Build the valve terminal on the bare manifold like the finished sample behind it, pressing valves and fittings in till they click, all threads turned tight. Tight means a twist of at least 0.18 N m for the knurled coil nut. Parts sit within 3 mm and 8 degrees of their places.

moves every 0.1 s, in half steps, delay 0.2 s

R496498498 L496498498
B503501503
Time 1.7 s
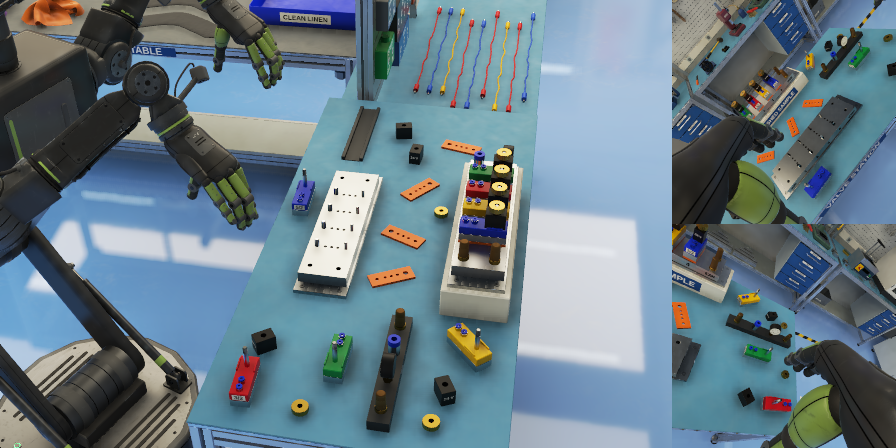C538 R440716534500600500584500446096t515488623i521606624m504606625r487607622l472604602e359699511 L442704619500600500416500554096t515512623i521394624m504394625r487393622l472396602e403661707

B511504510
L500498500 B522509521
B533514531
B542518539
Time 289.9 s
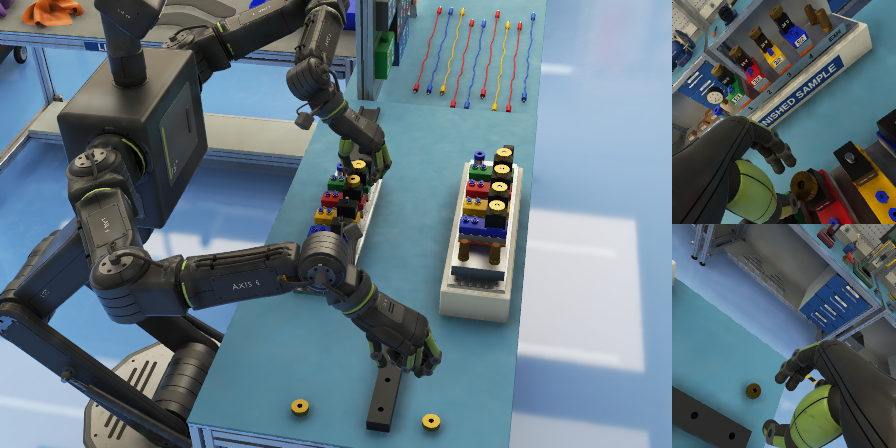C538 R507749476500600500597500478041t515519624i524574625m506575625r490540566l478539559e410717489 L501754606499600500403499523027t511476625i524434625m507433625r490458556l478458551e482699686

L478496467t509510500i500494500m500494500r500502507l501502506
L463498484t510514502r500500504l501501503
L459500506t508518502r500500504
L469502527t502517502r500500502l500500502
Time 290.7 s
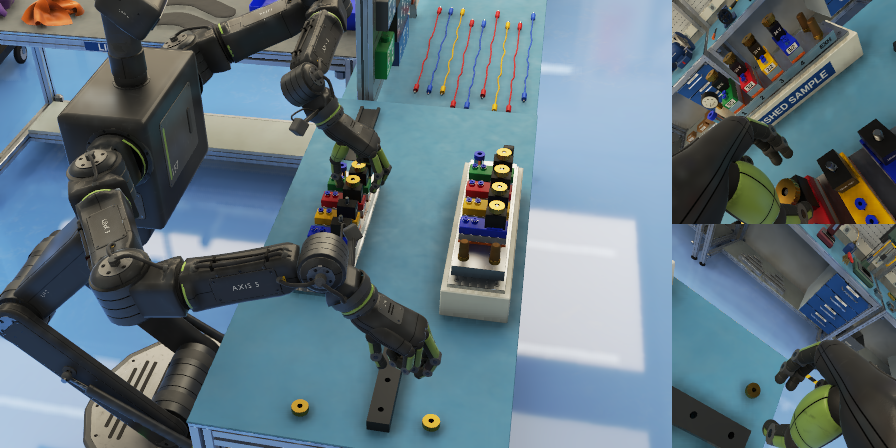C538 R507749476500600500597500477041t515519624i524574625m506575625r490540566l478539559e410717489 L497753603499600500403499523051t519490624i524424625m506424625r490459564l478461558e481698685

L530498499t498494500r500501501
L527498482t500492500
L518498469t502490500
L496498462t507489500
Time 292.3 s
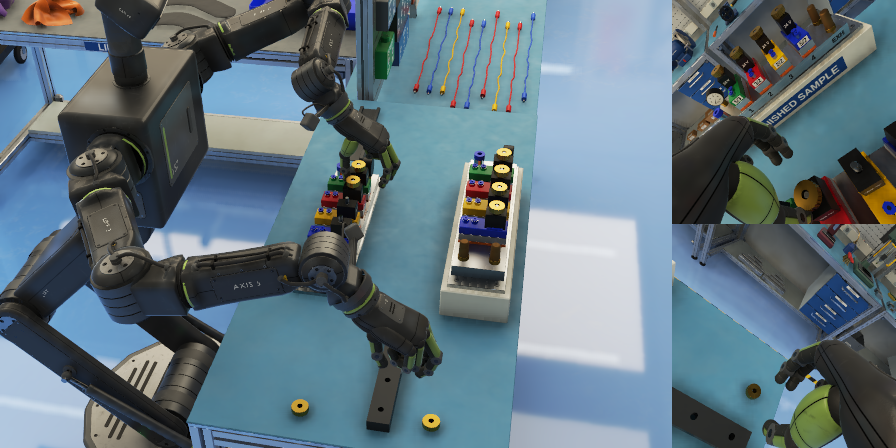C538 R507749476500600500597500478041t515519624i524574625m506575625r490540566l478539559e410717489 L503754605499600500403499523055t513494624i524424625m506424625r490460566l479461560e482699686

L477496466t511485500
L464498478t517489501
L457498492t521497502
L459500511t521508503e496492507
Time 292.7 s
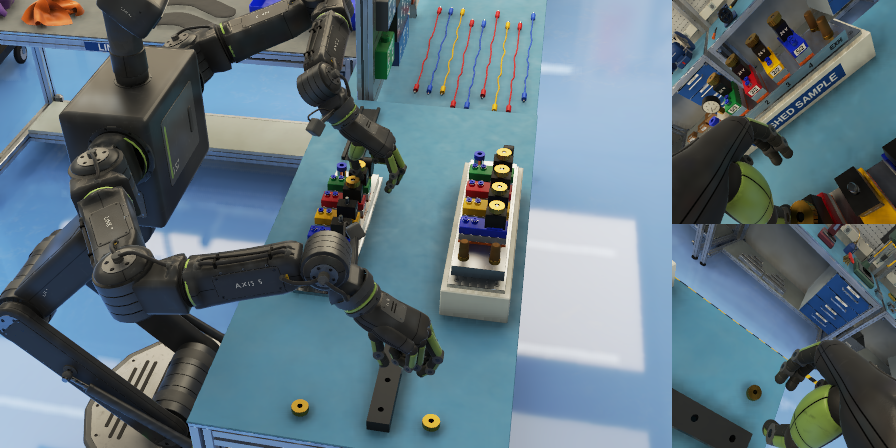C538 R508749476500600500597500478041t515519624i524574625m506575625r490540566l478539559e410717489 L503753600499600500403499523035t501474621i524424625m506424625r490460566l479461560e483699681

L469504527t515515504i500502500m500502501e495494520
L474504530t506521505
L480504526t499521504i500502500m500502500
L485502513t497516502
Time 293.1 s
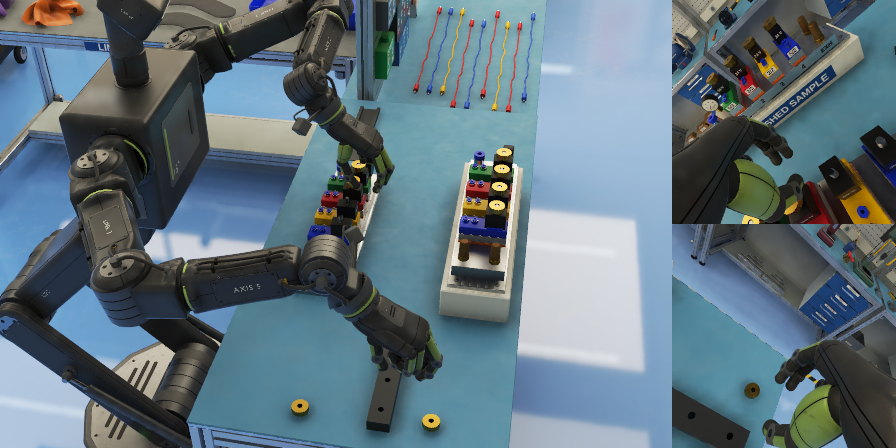C538 R507749475500600500597500477041t515519624i524574625m506575625r490540566l478539559e410717488 L497753601500600500403500523029t528468622i524425625m506424625r490460566l479461560e482697684

L485498499500492500500t491504500
L489496495500458500500t490497500
L495496497498420499500t491494499e501480418
L497498501500402500500e492466404
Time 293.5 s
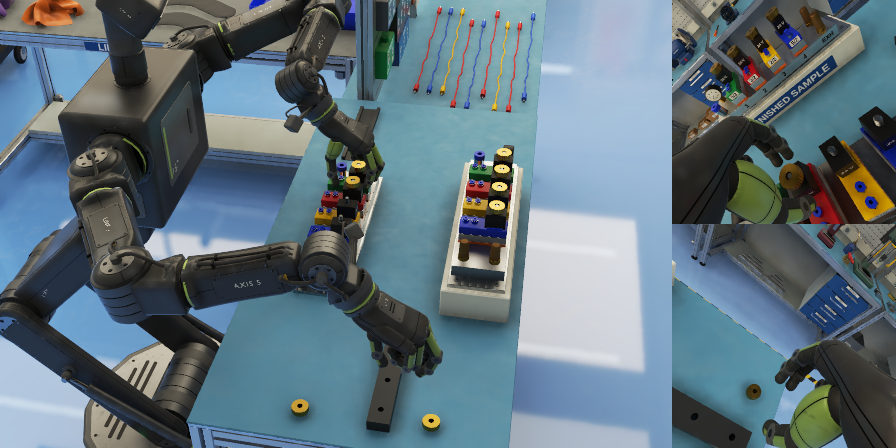C538 R507749476500600500597500478041t515519624i524574625m506575625r490540566l478539559e410717489 L493754604499600500401499516045t522486625i524426625m506426625r490460566l479461560e482696680

L499500502501400498500t498498500e482460406
L500500504501398498500e471456410
L499498506501398498500e464456415
L500496504499398497500e466468425
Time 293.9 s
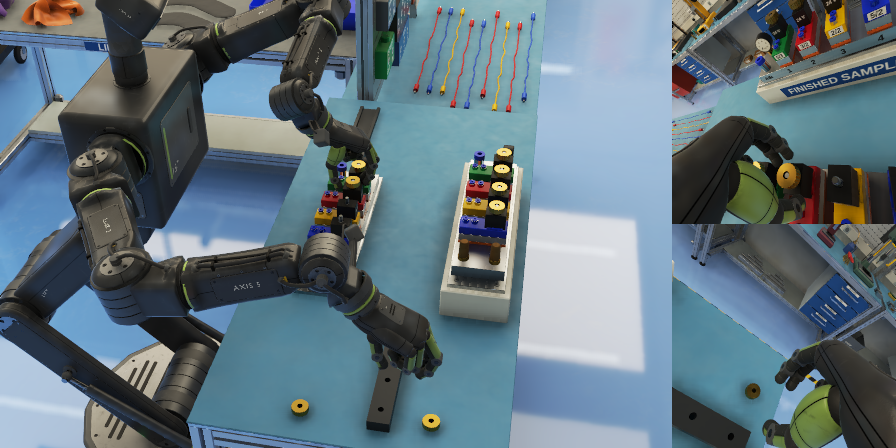C538 R507749475500600500597500477041t515519624i524574625m506575625r490540566l478539559e410717489 L493754603499600500415499447039t515480624i524426625m506426625r490460566l479461560e478688661

L499498502499402497500
L496500503498420499500e514542467
L498500504498436499500
L499502506500442500500e484492470
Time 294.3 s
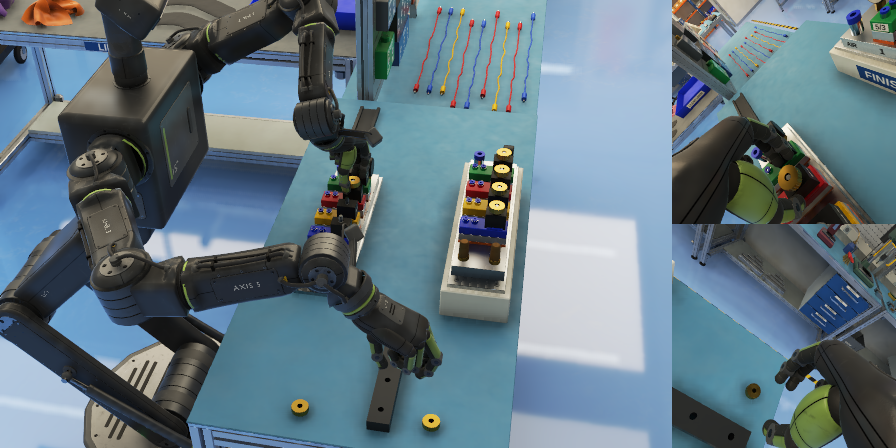C538 R507749475500600500597500477041t515519624i524574625m506575625r490540566l478539559e410716489 L493753603501600500474500403039t515480625i524426625m507426625r490460566l479461560e475687649

L497500505500454500500e460456460
L499494502500478500500
L499496502500496500500
hold
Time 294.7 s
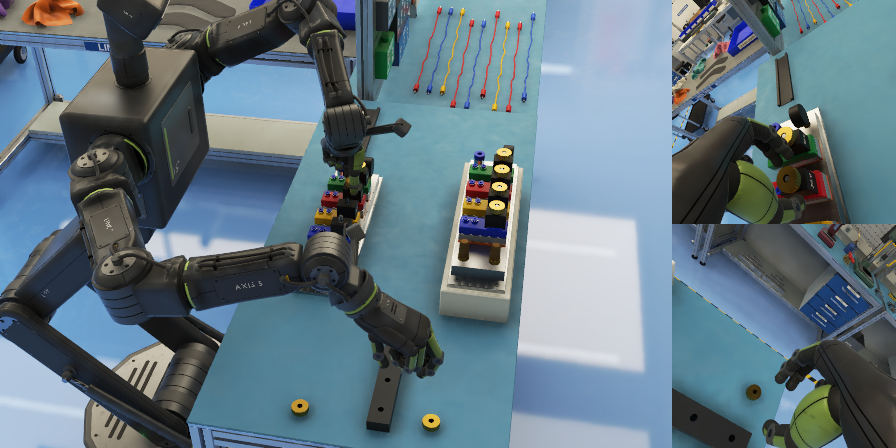C538 R507749476500600500597500478041t515519624i524574625m506575625r490540566l478539559e410716489 L493753603501600500512500401039t515480625i524426625m507426625r490460566l479461560e471684643

hold
hold
L496496498t500495500i500505500m500504500
L496496496t500488500i500512500m500511500
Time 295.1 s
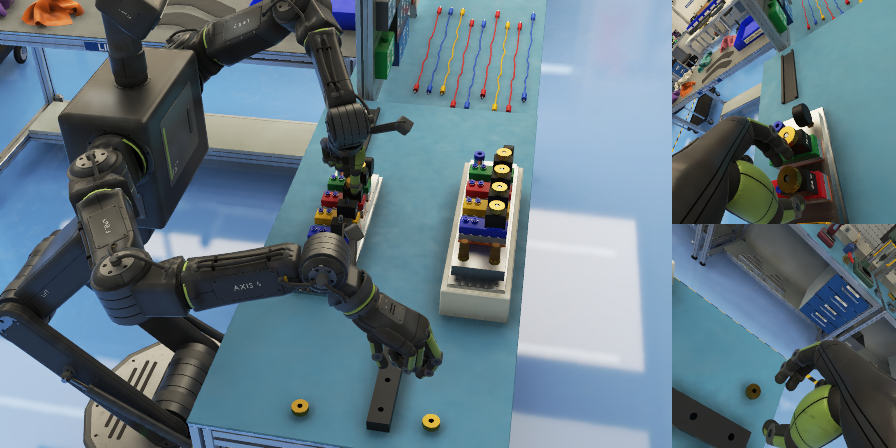C538 R507749476500600500597500477041t515519624i524574625m506575625r490540566l478539559e410716489 L493754603500600500512500401039t515480625i524426625m507426625r490460566l479461560e471684643

Lt500488500i500512500m500511500
Lt500489500i500511500m500512500
Lt500498499i499501499m500500499
L499498502500502500500t501494497i499502498m500500498r500500497l500500498
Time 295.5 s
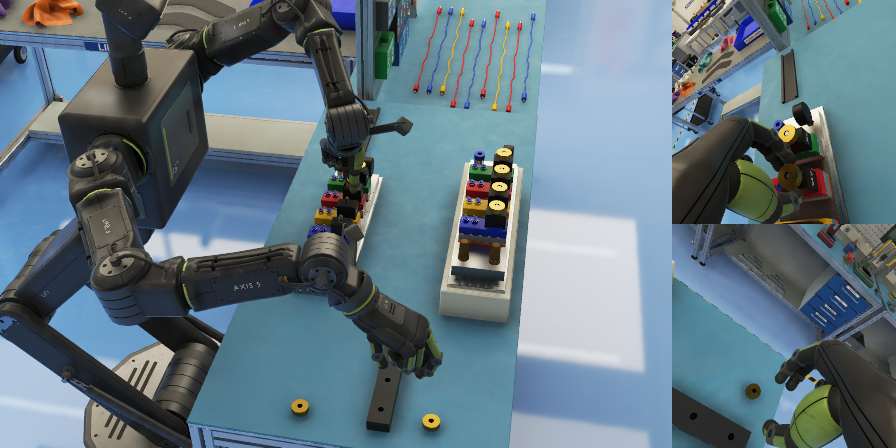C538 R507749476500600500597500477041t515519624i524574625m506575625r490540566l478539559e410717489 L493753602500600500512500401021t515471625i524435626m507435625r490460566l479461560e471684643

L497500501499512502500t501490496i498502498m499501498e504506502
L497498501500526500500t501492498i499503499r500500497l501500497e510510512
L496496503500540500500t500493498i499506499m500504499r500500497l501499497e517514520
L496496503500546500500r500500497e520518523
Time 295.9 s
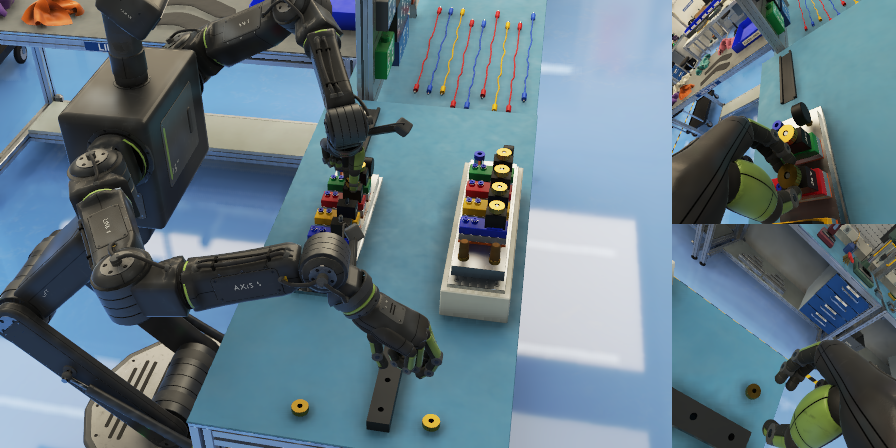C538 R507749476500600500597500477041t515519624i524574625m506575625r490540566l478539559e410717489 L493753602500600500505500400020t515470624i524434625m506435624r490460564l479461558e472685644

L498496504500540500500t499493498r500500497l500500498e517518520
L497496501500530500500t499491498m500504499r500500497l500500498
L497496501500524500500l500500498e497490505
L497496501500524500500r500499497l500499498e489478504
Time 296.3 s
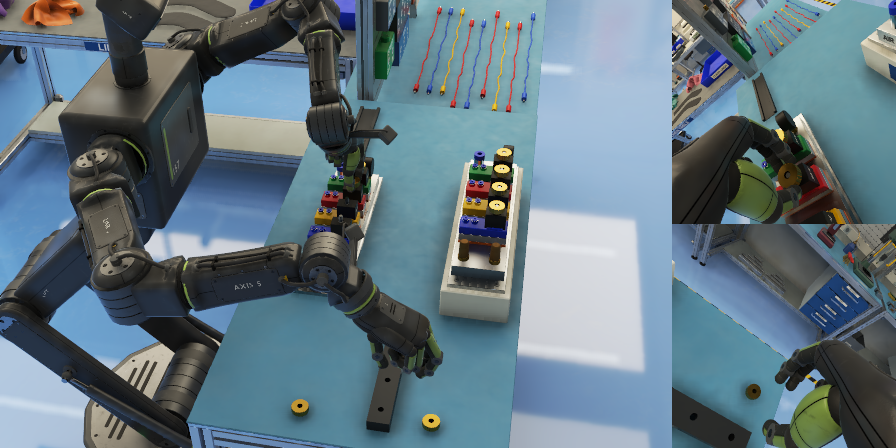C538 R507749476500600500597500478041t515519624i524574625m506575625r490540566l478539559e410717489 L493753603500600500475500403020t516470624i524435625m506435625r490460561l479460555e475688649

L498496504500524500500t499490497i499507498m500505498l500499498
L498496504499528502500l500499498
L498498504499548502500r500499499e497486523
L498498504500572500500r500499499
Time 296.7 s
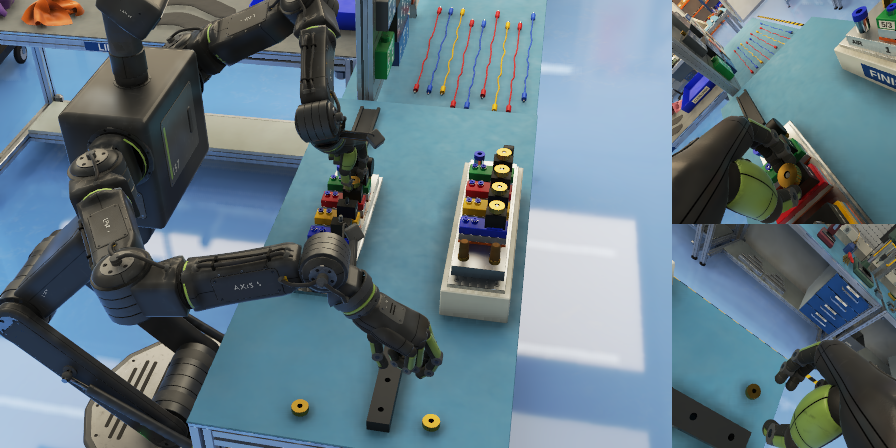C538 R507749476500600500597500477041t515519624i524574625m506575625r490540566l478539559e410716489 L493753603500600500458500409019t515469624i524435626m506435625r490459558l478459552e474684651

L498496504500586500500
L498496504499590502500
L499496502501592503500r500499499
L497496501502592501500
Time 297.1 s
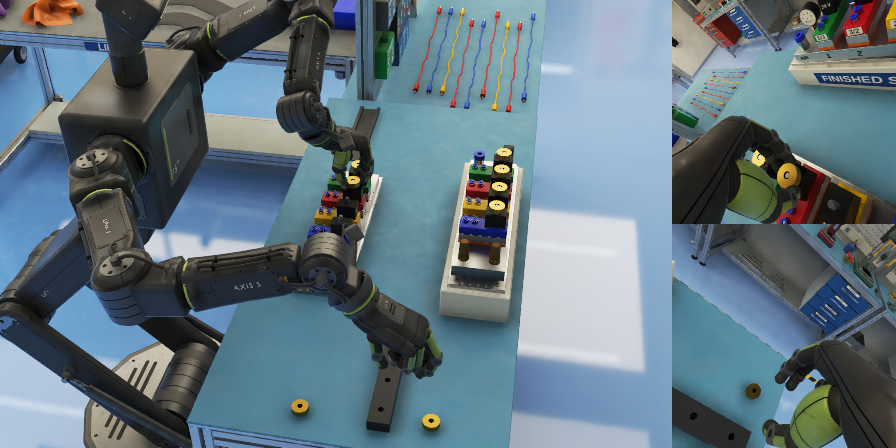C538 R507749476500600500597500477041t515519624i524574625m506575625r490540566l478539559e410717489 L493753603500600500416500445019t515469624i524435625m506435625r490458557l478459551e475682663

L497496501500592500500
L497496501499594502500
L496496503501594503500
L497496501501592503500e501538583
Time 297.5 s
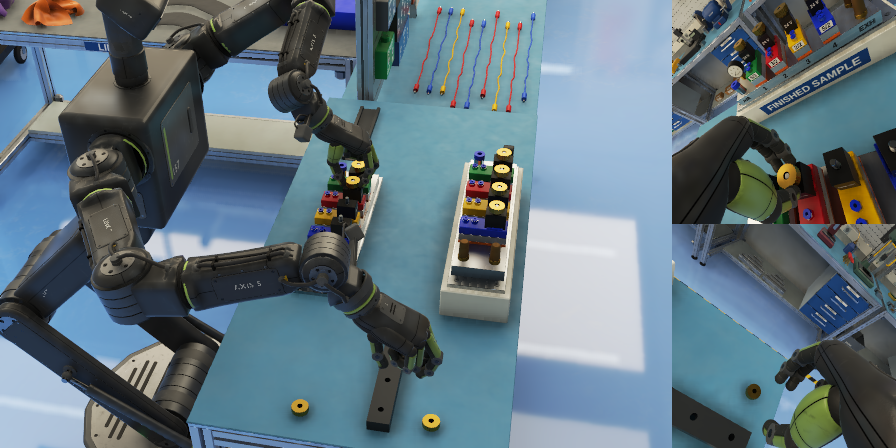C538 R507749476500600500597500478041t515519624i524574625m506575625r490540566l478539559e410717489 L493753603500600500401500512019t514470624i524436625m506435625r490458556l478459551e477686682

L497498501500590500500
L497498501500586500500
L497498501499582502500t502489497m500506498r499499500
L498498499499580502500
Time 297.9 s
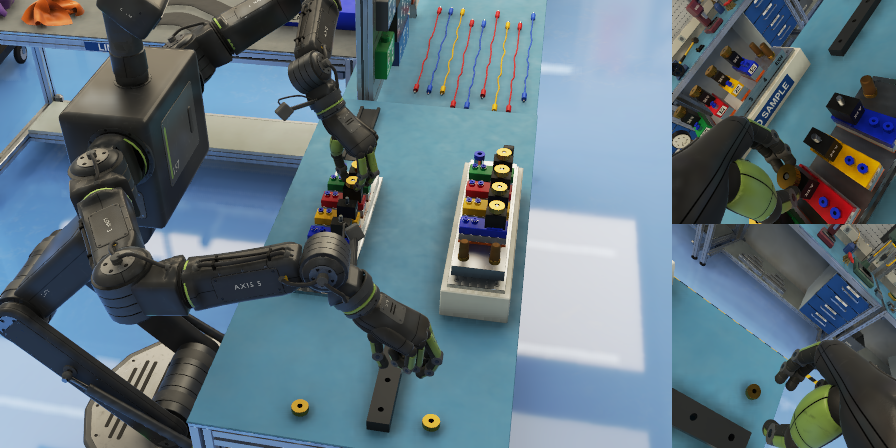C538 R507749476500600500597500477041t515519624i524574625m506575625r490540566l478539559e410717489 L494753603500600501431499572019t514470624i524436625m506435625r490458556l478459551e477695697

L500496500500570500500e513552511
L500496500500550500500e515552501
L498496499500536500500e514546494
L498496499500530500500e512540493
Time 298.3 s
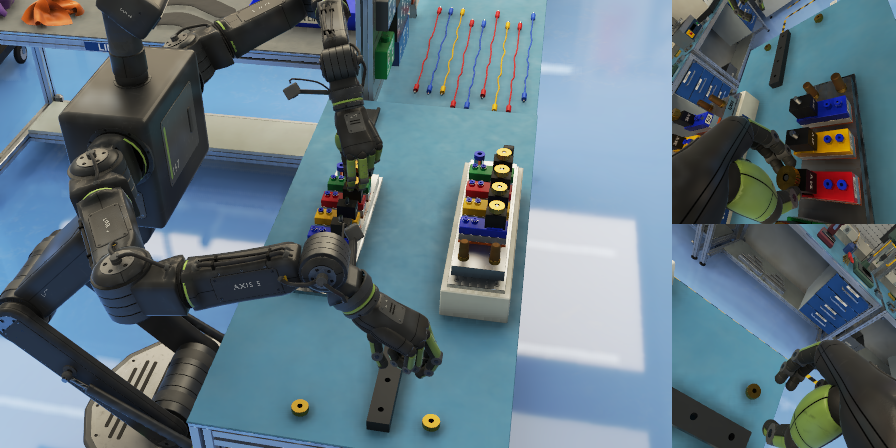C538 R507749476500600500597500477041t515519624i524574625m506575625r490540566l478539559e410717489 L494753603500600500478500598019t515471624i524438625m506436624r490457556l478459551e479705700

L498496499500530500500i500503500m500503499
L498498499500530500500
L498498499501534498500
L499498497503556499500t499487497i499503499
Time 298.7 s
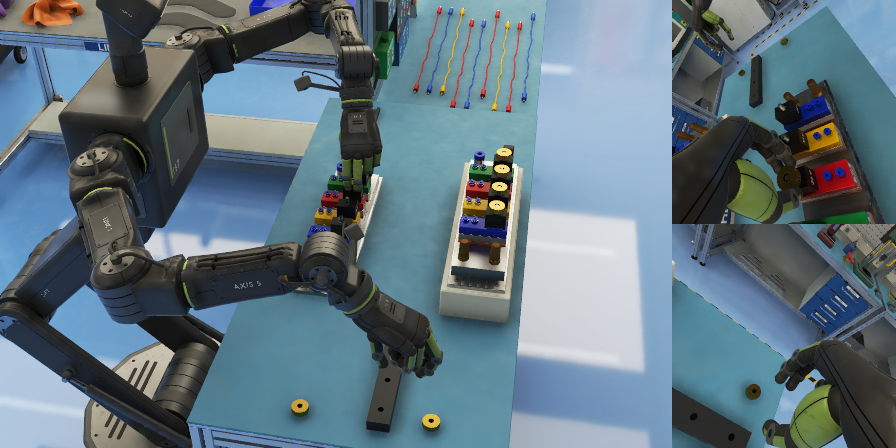C538 R507749476500600500597500478041t515519624i524574625m506575625r490540566l478539559e410716489 L494753603499600500501500600019t516471624i524438625m506437624r490457556l478459551e481712699

L499498497503580499500
L499498497502592501500
L499498497502596501500t498487496e520514414
L497498496502596501500
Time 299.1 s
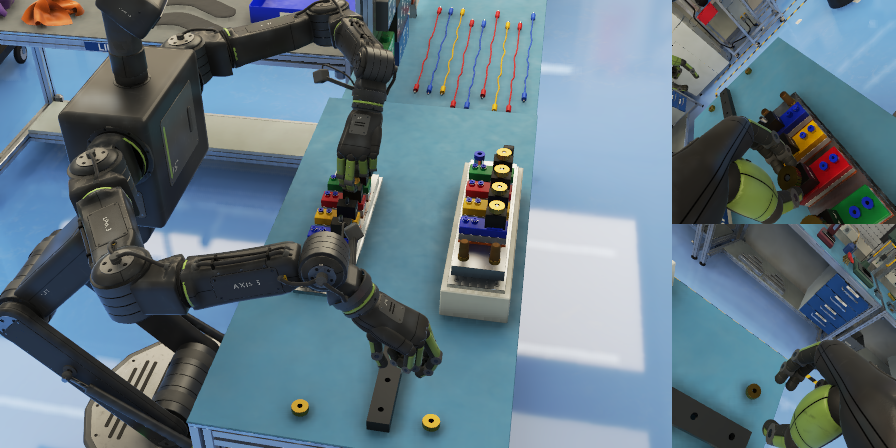C538 R507749476500600500597500477041t515519624i524574625m506575625r490540566l478539559e410716489 L494753603500600500546500589019t516471625i524438625m506437624r490457556l478459551e485718689

L497498496503594499500t497487496e509488404
L496498496503596499500
L496496496503596499500e497476403
L496498496503596499500e490458408
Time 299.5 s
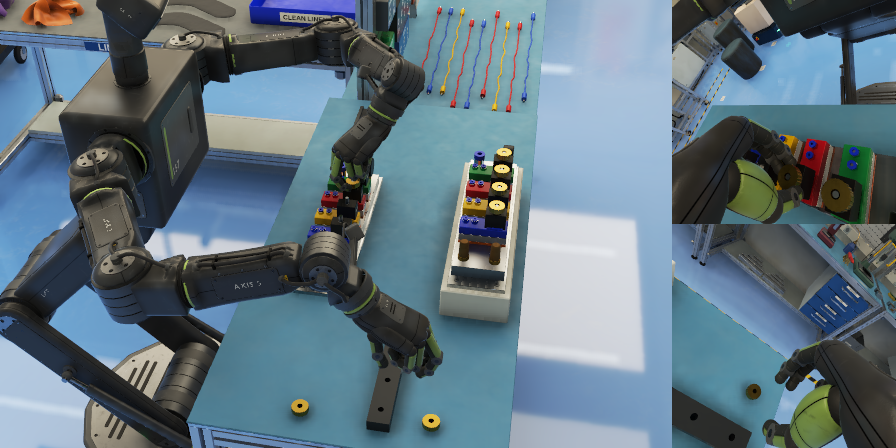C538 R507749476500600500597500477041t515519624i524574625m506575625r490540566l478539559e410717489 L494753603500600499593500537019t517471624i524436625m507437624r490457556l478459551e487718671

L494498499504596500500t497487496i499507498e481442417
L494498504504596500500t498488497i499509497e471424423
L496498507504588500500e464418433
L499496506504556500500e470446456
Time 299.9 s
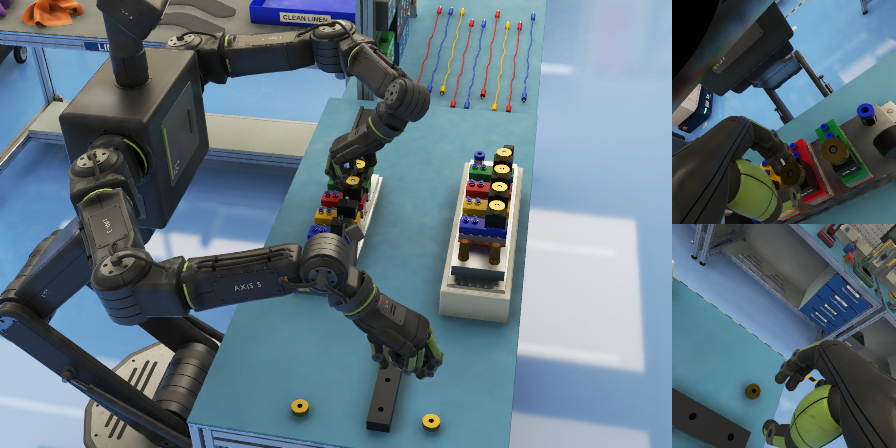C538 R507749475500600500597500477041t515519624i524574625m506575625r490540566l478539559e410716489 L493753602499600499595500468017t515469624i524435626m506439624r490457556l478459551e484706654

hold
L499498506501504498500
hold
hold
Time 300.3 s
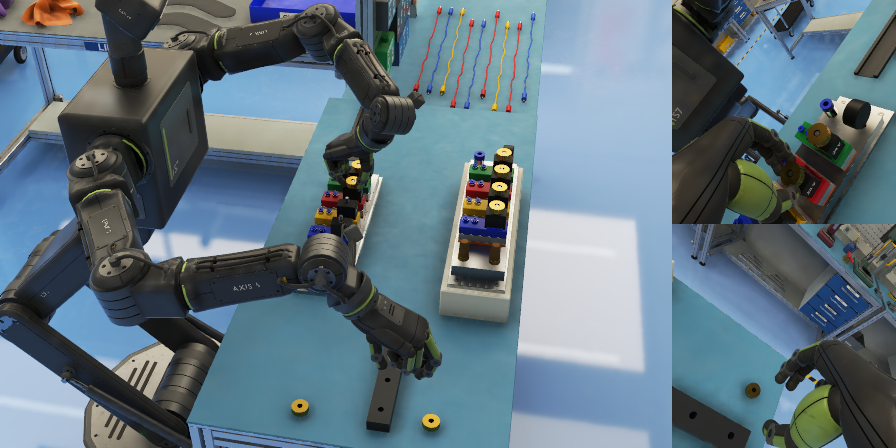C538 R507749475500600500597500477041t515519624i524574625m506575625r490540566l478539559e410717489 L493753602499600499579500439017t514469624i524434626m506439624r490457556l478459551e480699649

L498498504503510499500t501486496i498512497m500502500
L498498504503516499500t502477492i498516495m500506498e492492485
L498498504500512500500t503474490i498517494m499508497
Lt502473490i498518494m499508497
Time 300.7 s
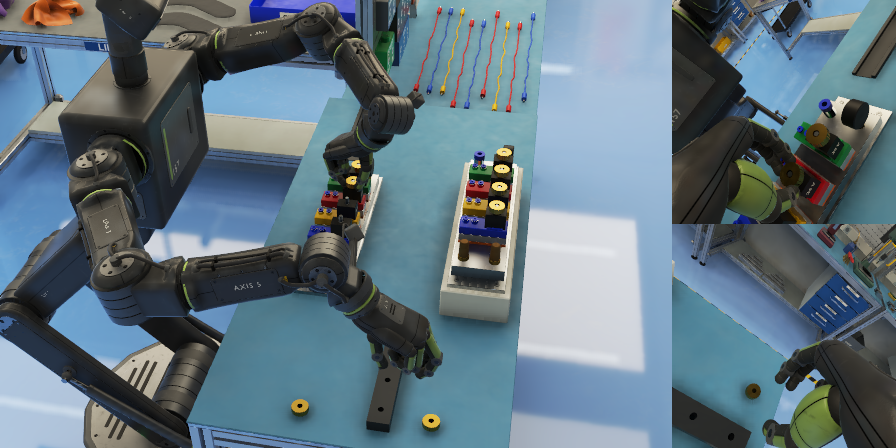C538 R507749476500600500597500477041t515519624i524574625m506575625r490540566l478539559e410716489 L493753602500600500576500435017t514469624i524434626m506439624r490457556l478459551e479698648

hold
Li497518494
Lt503473489
hold
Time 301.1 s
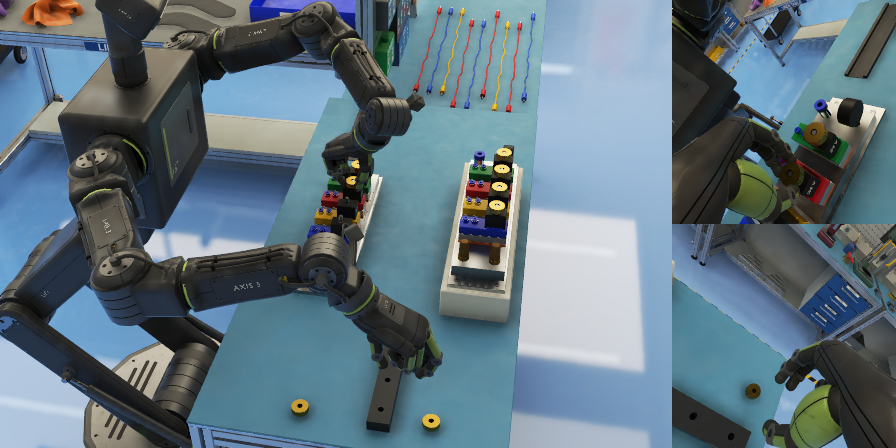C538 R507749476500600500597500477041t515519624i524574625m506575625r490540566l478539559e410716489 L493753602500600499574500433016t514468624i525435626m505440624r490457556l478459551e479697648

Lt502480493i497514496m500505498
Lt501493498i499505499m500502499
Lt500501500i500499500m500499500
Lt500503500i501497500m500497500
L500498504t500505500i501495500m500495500
Lt501511500i500490500m500488501r500502503l500500503
Li499494500m501488501r500501503l500501503
Lt501506500i499497500m501493501r500502507l501503504
